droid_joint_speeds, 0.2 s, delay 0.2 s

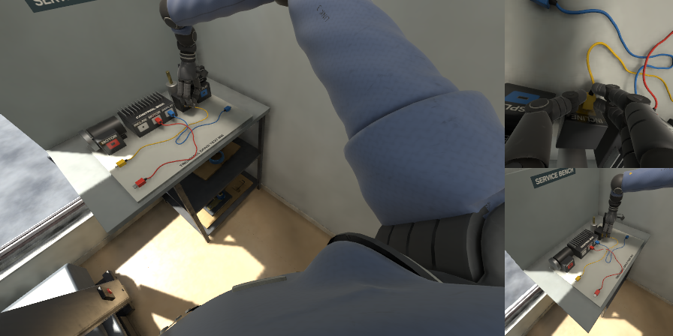R joints 107 12 -129 61 -61 42 9, 973 -79 65, -10 17 -98, -68 70 19, 8, tips 0 -15 174, 15 14 176, -15 18 179. Torso joints 589. Base. Camera 127 -33 597, 57 -23 -79, -38 -92 0

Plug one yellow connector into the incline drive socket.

[-0.01, -0.07, -0.02, -0.09, -0.05, 0.01, 0.05, 1.00, 0.000, 0.000, 0.000, 0.000, 0.000, 0.000, 0.000, 0.000, 0.000, 0.000, 0.000, 0.000, 0.00]
